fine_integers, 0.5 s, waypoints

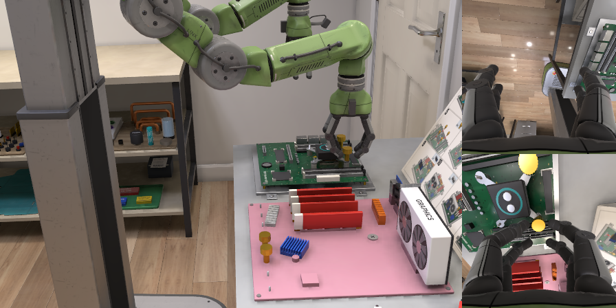R 538 -1 67, 0 -2 -100, 100 -4 0, 29, tips 18 -23 147, 18 23 147, -18 20 146, -18 -20 146. L 435 356 168, 0 0 -100, 13 -99 0, 126, tips 18 74 147, 18 -74 147, -18 -74 147, -18 74 147. Base. Camera 368 -1186 588, -8 91 -41, 100 7 -4
53809,-73,6663,22577,21638,-172,2916,1833,-2263,14663,1842,2252,14711,-1842,1961,14617,-1842,-1957,14600,43515,35639,16846,31329,2084,-57,12610,1842,7401,14657,1842,-7409,14653,-1842,-7409,14653,-1842,7409,14653,0,0,0

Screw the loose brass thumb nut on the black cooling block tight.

54695,195,6861,16192,26665,-284,2887,1833,-2325,14658,1842,2221,14711,-1842,2182,14620,-1842,-2152,14657,43530,35634,16837,31340,2084,-57,12610,1842,7402,14657,1842,-7409,14653,-1842,-7409,14653,-1842,7409,14653,0,6,-1
